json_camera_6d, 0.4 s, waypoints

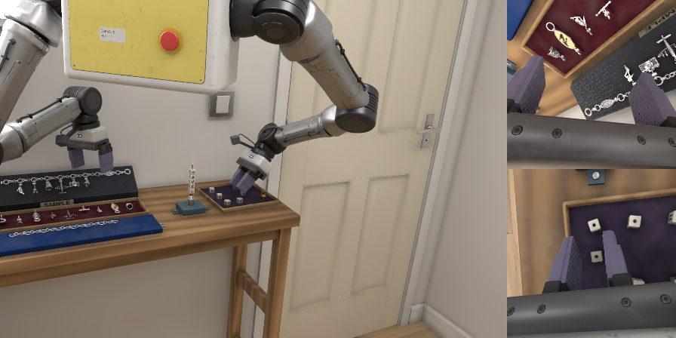R -42 47 1432, -59 80 -12, -57 -30 77, 27. L -432 -12 1292, 4 95 32, -89 -12 45, 94. Base. Camera 567, 8 -94 -32
{"right": {"position": [-0.042, 0.047, 1.432], "rotation": [-0.574, -0.524, -0.629, -0.565, -0.302, 0.768], "gripper": 0.027}, "left": {"position": [-0.432, -0.012, 1.292], "rotation": [-0.463, 0.298, -0.835, -0.886, -0.118, 0.449], "gripper": 0.094}, "base": [0.000, 0.000, 0.000]}

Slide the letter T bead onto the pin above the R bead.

{"right": {"position": [-0.044, 0.080, 1.443], "rotation": [-0.573, -0.518, -0.635, -0.571, -0.303, 0.763], "gripper": 0.027}, "left": {"position": [-0.432, -0.012, 1.292], "rotation": [-0.463, 0.298, -0.835, -0.886, -0.117, 0.449], "gripper": 0.094}, "base": [0.000, 0.000, 0.000]}
